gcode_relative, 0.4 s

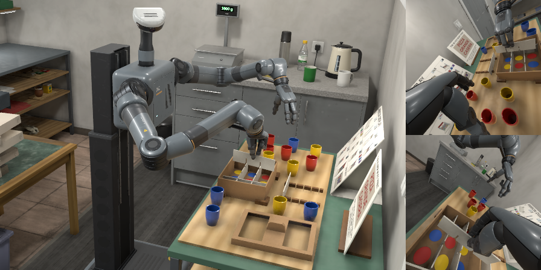R 541 -91 145, 1 7 -100, 15 99 7, 0, tips 16 39 123, 24 52 125, 6 52 124, -14 43 56. L 595 206 212, -1 0 -100, -70 72 1, 96, tips 17 13 122, 29 -106 123, 6 -107 125, -13 -40 67. Base. Camera 824 -1721 878, -27 89 -37, 95 31 5

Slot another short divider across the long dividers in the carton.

T1 G91 G1 X-12.0 Y0.8 Z-6.4 A0.4 B-0.3 C6.9 S0.4
